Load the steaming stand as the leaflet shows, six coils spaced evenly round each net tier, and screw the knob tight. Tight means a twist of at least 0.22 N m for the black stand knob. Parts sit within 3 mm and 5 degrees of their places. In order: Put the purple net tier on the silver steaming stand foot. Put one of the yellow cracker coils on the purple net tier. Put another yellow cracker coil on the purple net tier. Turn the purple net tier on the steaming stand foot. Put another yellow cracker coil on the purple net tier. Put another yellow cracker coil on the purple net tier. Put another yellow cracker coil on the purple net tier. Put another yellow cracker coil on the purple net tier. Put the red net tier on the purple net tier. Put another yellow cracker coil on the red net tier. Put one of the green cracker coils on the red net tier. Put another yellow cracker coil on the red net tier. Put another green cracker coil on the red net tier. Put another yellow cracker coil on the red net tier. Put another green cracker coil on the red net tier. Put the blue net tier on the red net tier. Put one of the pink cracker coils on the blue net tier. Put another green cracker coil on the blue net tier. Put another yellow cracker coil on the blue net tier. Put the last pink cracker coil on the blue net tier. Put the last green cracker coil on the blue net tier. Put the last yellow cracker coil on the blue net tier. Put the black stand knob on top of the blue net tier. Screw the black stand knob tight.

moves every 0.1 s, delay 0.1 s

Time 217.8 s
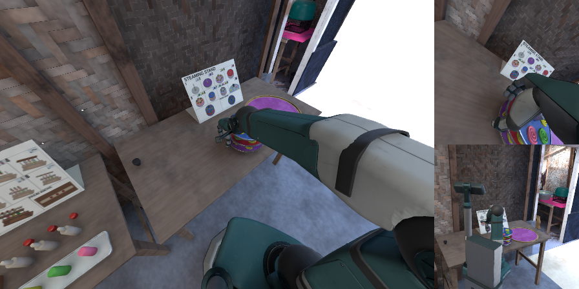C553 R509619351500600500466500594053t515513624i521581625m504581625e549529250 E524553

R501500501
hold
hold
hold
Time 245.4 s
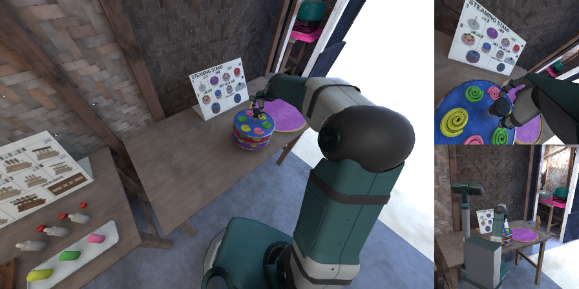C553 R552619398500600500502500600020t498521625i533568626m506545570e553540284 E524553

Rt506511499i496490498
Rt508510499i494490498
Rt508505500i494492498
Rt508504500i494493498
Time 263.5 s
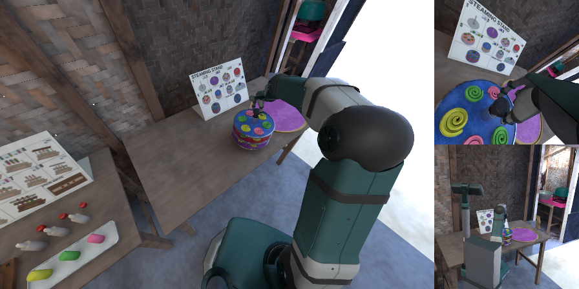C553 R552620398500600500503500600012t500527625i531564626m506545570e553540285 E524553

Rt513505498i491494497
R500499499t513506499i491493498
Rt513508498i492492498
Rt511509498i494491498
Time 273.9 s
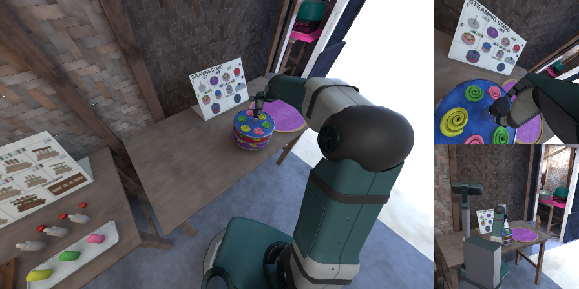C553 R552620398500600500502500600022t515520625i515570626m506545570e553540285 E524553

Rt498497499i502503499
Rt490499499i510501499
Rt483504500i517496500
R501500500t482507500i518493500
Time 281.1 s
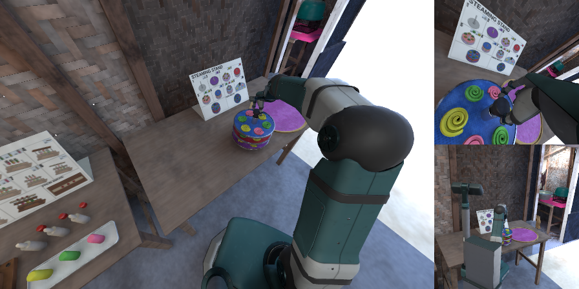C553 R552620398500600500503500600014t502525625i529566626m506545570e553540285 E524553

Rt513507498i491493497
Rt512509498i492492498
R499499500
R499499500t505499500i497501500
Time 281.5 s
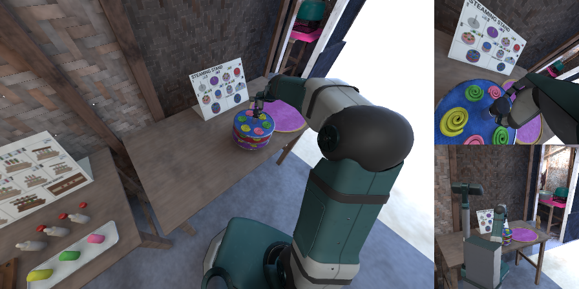C553 R552620398500600500502500600021t513521625i518569625m506545570e553540285 E524553

Rt503496500i498504500
Rt502496500i499504500
Rt496497500i505503500
Rt487501500i513499500
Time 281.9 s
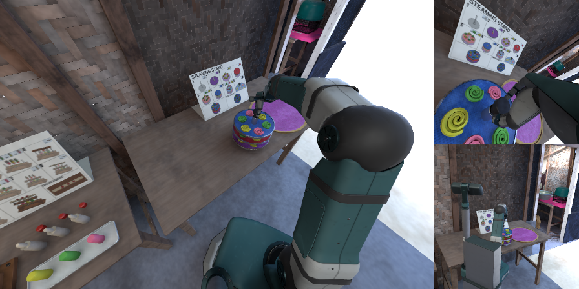C553 R552620398500600500502500600026t517518625i514573626m506545570e553540285 E524553

Rt481506500i518494500
Rt483508500i516492500
R501500500t492509500i507492500
Rt501510500i499491499
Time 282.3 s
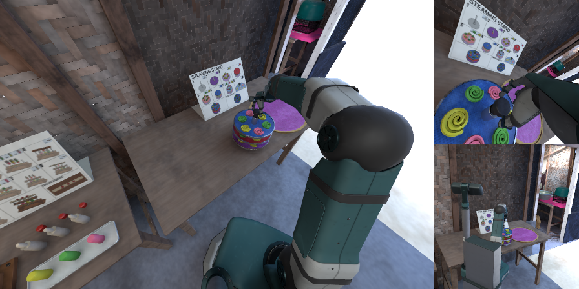C553 R552620398500600500502500600021t499521625i533569626m506545570e553540285 E524553

Rt507511500i494489498
Rt508507500i494491498
Rt508505500i494493498
Rt509505500i494494498
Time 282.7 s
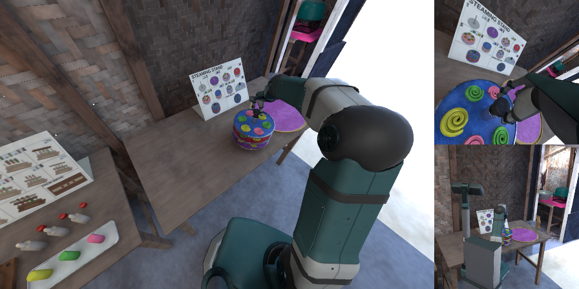C553 R552620398500600500503500600010t498528625i533563626m506545570e553540285 E524553

Rt510504499i493494497
R501500499t512505499i492494498
Rt513505499i491494498
R500500499t513506499i490493498
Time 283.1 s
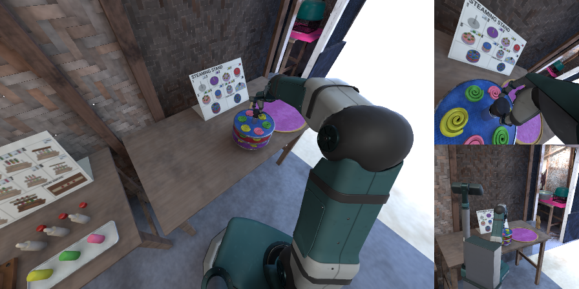C553 R552620398500600500502500600016t503524625i528566626m506545570e553540285 E524553

Rt512508498i491492497
Rt511509498
Rt506500500i496500500
R500499500t504498500i498502500
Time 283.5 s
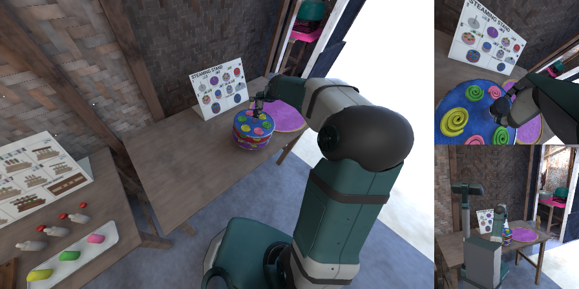C553 R552620398500600500502500600021t514521625i516569625m506545570e553540285 E524553

Rt503496500i499504500
Rt498497500i502503500
Rt490499500i510501500
Rt482503500i516496500
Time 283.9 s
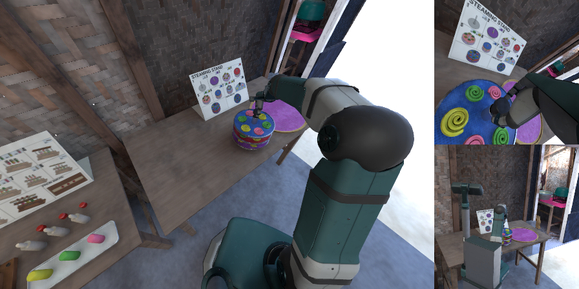C553 R552620398500600500502500600026t517517625i515573626m506545570e553540285 E524553

R501500500t481508499i517492499
Rt488509499i510492499
Rt498510499i503491499
Rt505510500i496490499
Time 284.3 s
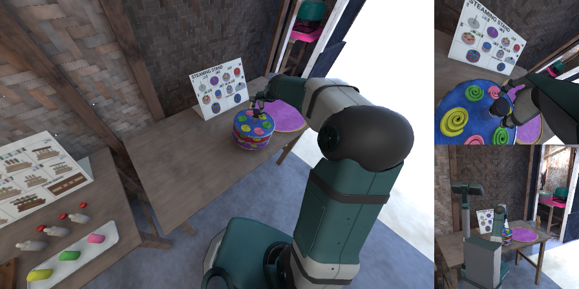C553 R553620398500600500503500600017t497523625i534566625m506545570e553540285 E524553

Rt507510500i494490499
Rt508505500i494492498
Rt508504500i494493498
Rt510504500i493494498
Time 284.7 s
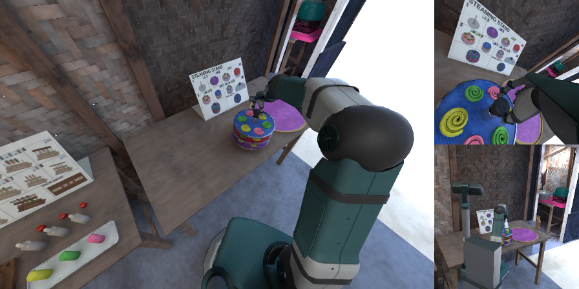C553 R553620398500600500503500600010t499529624i533563626m506545570e553540285 E524553

Rt511504500i492494498
Rt513504499i491494497
R500501499t513505498i490493497
Rt513507498i491492497
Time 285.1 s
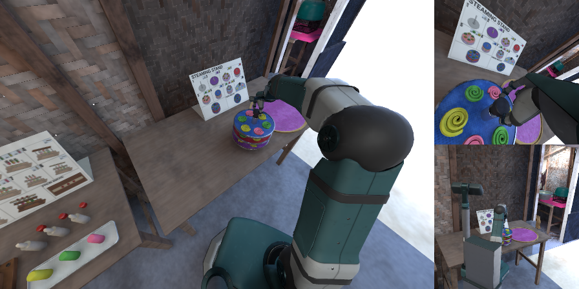C553 R552620398500600500503500600017t504524625i526567626m506545570e553540285 E524553

R500500500t512508499i493491498
Rt510509499
Rt506498500i497501500
Rt505496500i498504500
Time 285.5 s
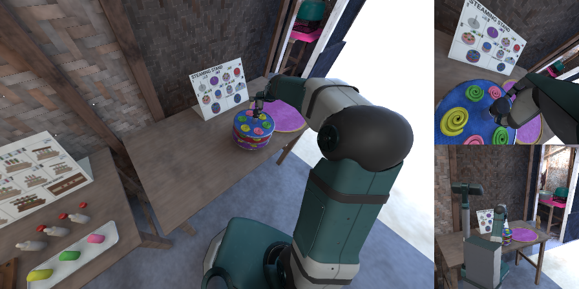C553 R552620398500600500502500600021t513521625i516569626m506545570e553540285 E524553

Rt502496500i499504500
Rt494498500i506503500
Rt485502500i514499500
Rt481506500i518494500
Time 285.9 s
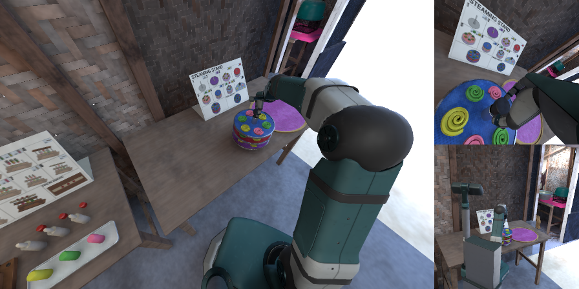C553 R552620398500600500502500600027t515517625i516573626m506545570e553540285 E524553

R501500500t485509500i514492500
Rt494509500i506491499
Rt503511500i498490499
Rt507511499i494489498
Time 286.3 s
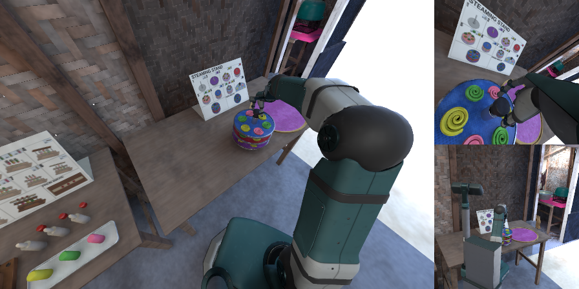C553 R553620398500600500503500600016t496524625i535565626m506545570e553540285 E524553

Rt508506500i494492498
Rt508505500i494493498
Rt509504500i494494498
Rt510503500i492494498
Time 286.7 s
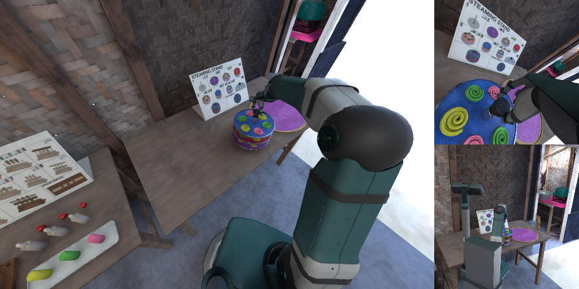C553 R552620398500600500503500600010t499529625i532563626m506545570e553540285 E524553

Rt512503499i491495497
Rt514504499i490494497
Rt515505499i491494498
Rt516507499i492493498
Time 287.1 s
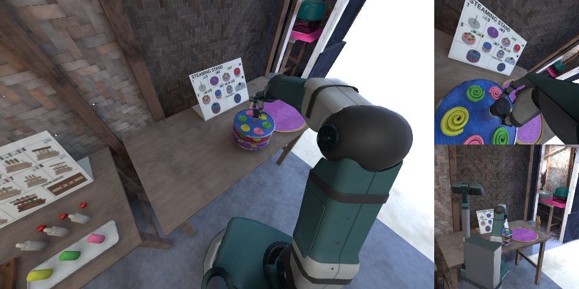C553 R552620398500600500502500600016t502524624i524567625m506545570e553540285 E524553

Rt515508499i494492498
R500499499t512507499i497492498
Rt511502500i499497499
Rt509496500i499503500
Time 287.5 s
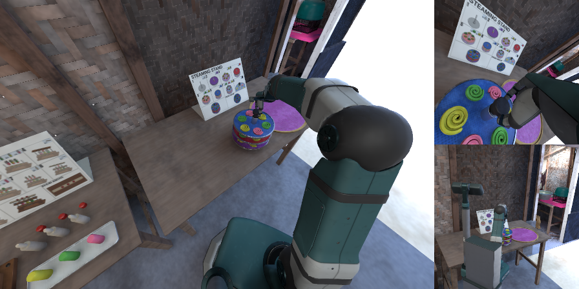C553 R552620398500600500502500600020t509522624i515569625m506545570e553540285 E524553

Rt507495500i499505500
hold
Rt500498500i500502500
R502500500i501500500
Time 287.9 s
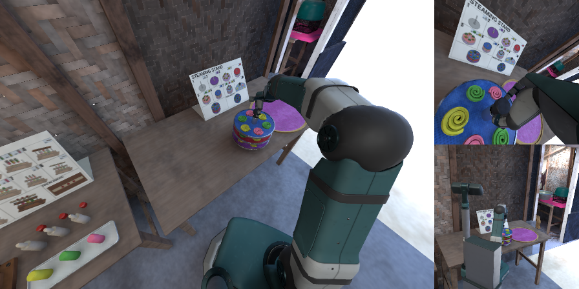C553 R552620398500600500502500600027t517517624i514574625m506545570e553540285 E524553

Rt498500500
Rt500501500i500501500m500500501
Rt499502500i500502500m500499504
Rm500499504
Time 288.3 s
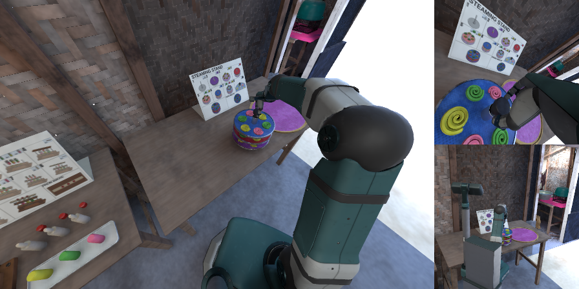C553 R553620398500600500503500600028t516517624i515574625m506545570e553540285 E524553

R500499500t499501500m500500502
R500494500m500500501
R500488500m500500501
R500487499
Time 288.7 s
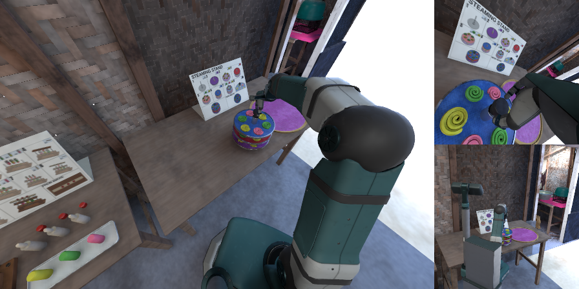C553 R552618398500600500503500600027t516518624i515576625m506544573e553540284 E524553

R500490500
R500494500
hold
hold
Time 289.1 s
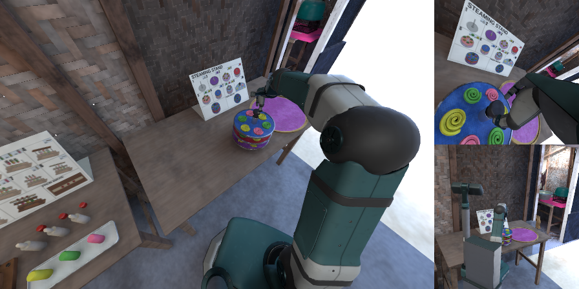C553 R552615397500600500503500600027t516518624i515576625m506544574e553539283 E524553

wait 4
R500501500
hold
hold
hold
Rt500499500i500501500
Rt499494501i501508501m500501506
Rt500486502i503515502m499508530
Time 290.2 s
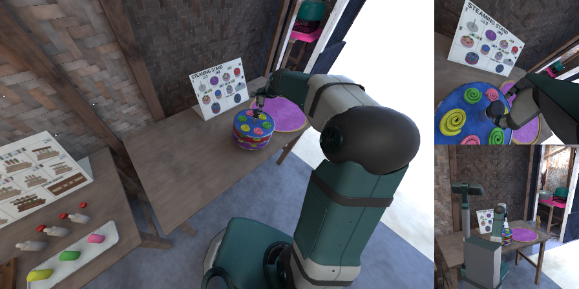C553 R552615398500600500503500600028t515517624i515577626m506544574e553539283 E524553

Rt500477500i505524500m498536547
Rt500478498i503520498m498558540
Rt500484497i502510498m499551519
Ri502505498m499528503
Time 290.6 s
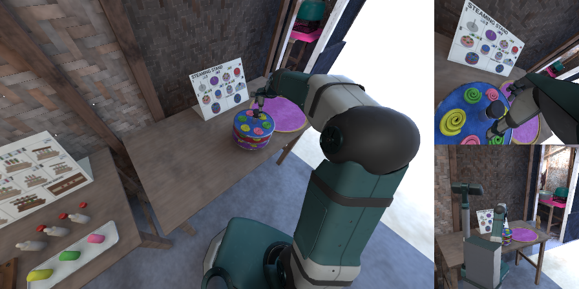C553 R552615398500600500503500600087t515493625i519603625m504588625e553539283 E524553

Rt500497499i502503499m500511500
hold
R500503500t500511501i500492500m500489500
R500509500t500516501i500490500m500489499
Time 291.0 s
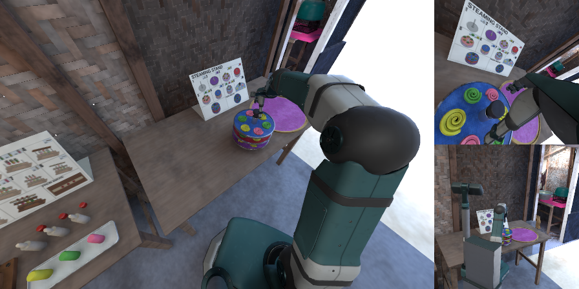C553 R552615398500600500503500600096t515488623i521603625m504605626e553539283 E524553

R500512500t500514501i500489500m500489500
R500511500t500512500i500491499m500488500
R500507499t500513500i500489500m500488500
R501504499t500512500i500489500m500488500
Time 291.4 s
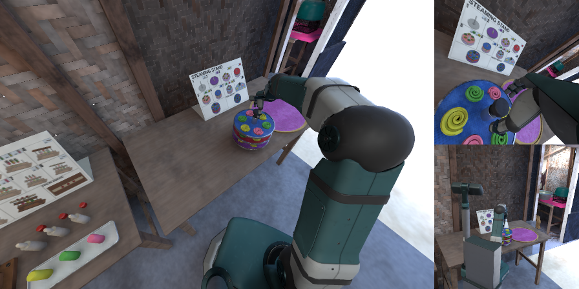C553 R552620398500600500503500600066t515507625i521587625m504588626e553540284 E524553

Rt500502500i500498500m500499500
R500500500t500505500i500496500m500499500
Rt500498500i500499500m500499500
Rt500504500i500496500m500496500
Rt500503500i500495500m500495500
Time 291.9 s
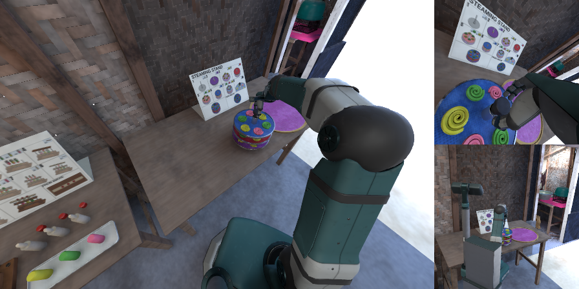C553 R552620397500600500503500600051t515515625i521580626m504581625e553540285 E524553

Rt500511500i500488500m500488500
Rt500511500i500488500m500488500
Rt500511500i500489500m500487500
Rt500507498i500495498m500499499
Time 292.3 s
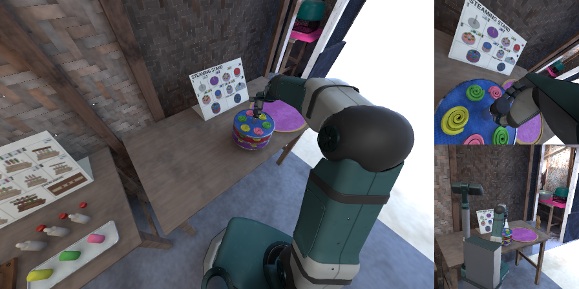C553 R552620397500600500503500600033t515521625i521571626m504569626e553540285 E524553

Rt502521493i500486495m500497497
Rt503534487i499478492m500493496
Rt504537486i499476491m500491496
R500499501500501501500t504537486i499474491m501490497
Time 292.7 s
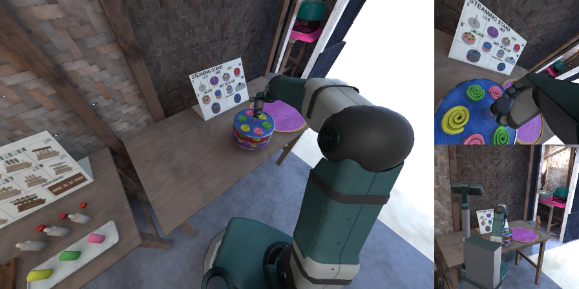C553 R552620397500600500503500600030t515523624i521570625m504568624e553540285 E524553

R502499501500504503500
R501499501500507505500i498474491
R501500501501510507500
R502500500502513509500
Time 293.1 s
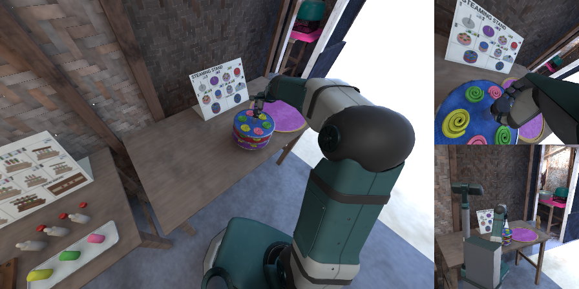C553 R552620397495600500510500599030t514523624i522569625m504567624e553540285 E524553

R503500500502515510500
R503500500502515511500
R504500499503515511500t511537486
R505500499504514510500
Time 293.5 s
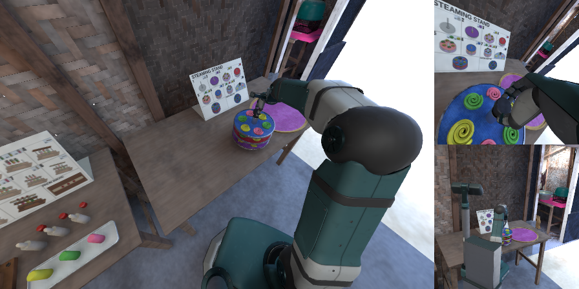C553 R552620397480598506530501595029t508524624i522568625m505568625e554539283 E524553

R505501499505513510500t514537486
R504501499505513510500
R504501499505511509500t515537486
R504501499504509508500
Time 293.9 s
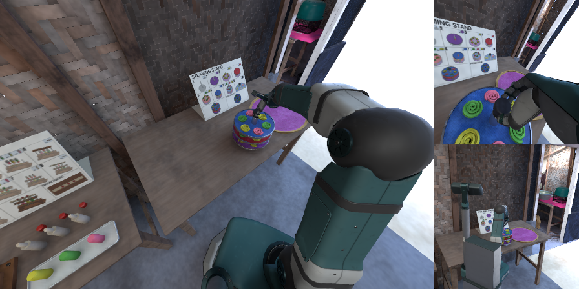C553 R553620397469594516547500588029t508524624i522568625m505568625e554538281 E524553

R503501499504508506500t517537485
R503501500503506505500
hold
R502501501
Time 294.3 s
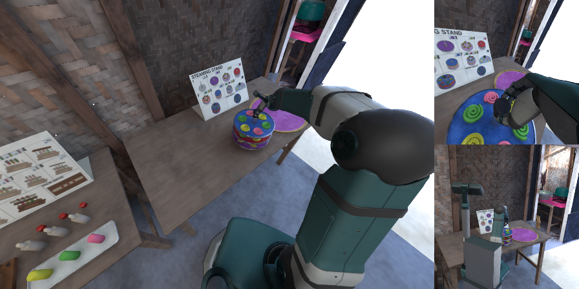C553 R553620397464590523555500584029t509524624i522568626m505568625e554537279 E524553

Rt518537485
hold
Rt514529491i498480494m499492498
Rt505510498i499493498m500497499
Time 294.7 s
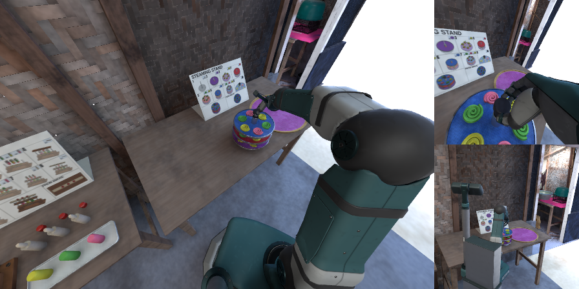C553 R553620397464590523555500584029t510524624i522569626m505568624e554537279 E524553

Rt499499500i500501500m500501500
Rt500497500i500503500m501503500
Rt500496500i500505500m500505500
Rt504488500i500513500m500514501
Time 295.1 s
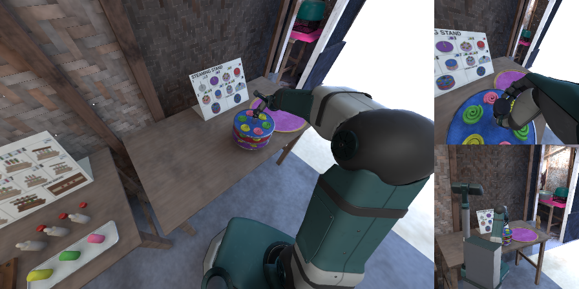C553 R553620397464590524555500583035t509520624i522571626m505570625e554537279 E524553

Rt506488500i499510500m499510501
Rt505494500
Rt503500501
hold
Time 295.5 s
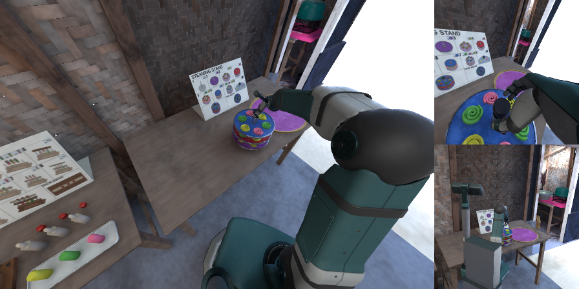C553 R553620397464590524555500583056t515510624i521582626m504581625e554537279 E524553

R500498500
R501490500t500501500
R502481499
R505472496499498497500
R510467494498496494500
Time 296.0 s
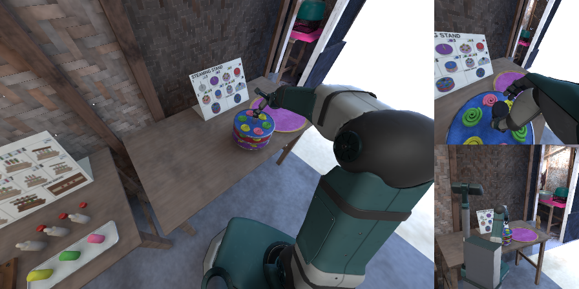C553 R553616397464590524555500583054t515512625i521582626m504581625e554536277 E524553

R517473490497493491500
R522484486496491488500
R523489485495489487500
R523491484494489487500
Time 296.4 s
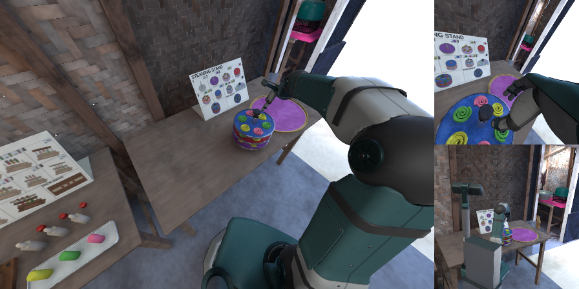C553 R560605393473595517547497588054t515512625i521582626m504581625e555534272 E524553

R522491484494489488500
R522492484494489488500
R520492485495490490500
R517493487496491491500
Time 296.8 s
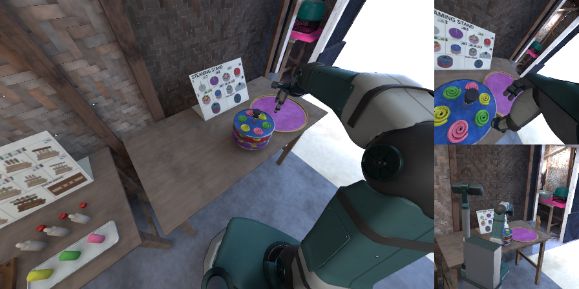C553 R570602385490599506531498595054t515512625i521582626m504581625e556533268 E524553

R512496490496493494500
R508497493497496496500
R505499496499498498500
hold
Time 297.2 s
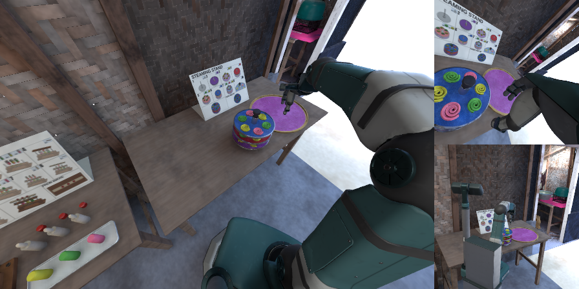C553 R576600380499600500521500598054t515512625i521582626m504581625e557532266 E524553

R501500500
hold
hold
hold
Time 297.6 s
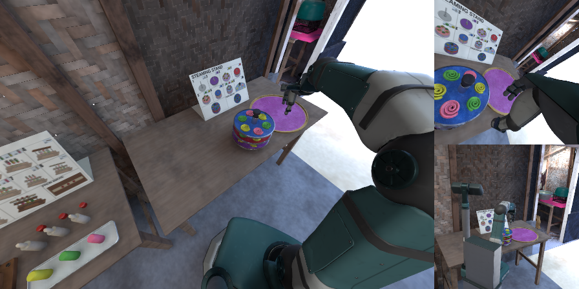C553 R577600380500600500520500598054t515512625i521582626m504581625e557532266 E524553

hold
hold
hold
hold
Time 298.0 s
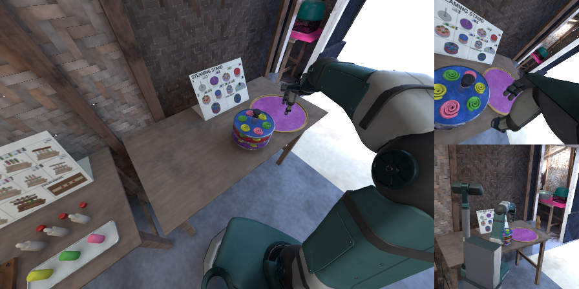C553 R577600380500600500520500598054t515512625i521582626m504581625e557532266 E524553

done
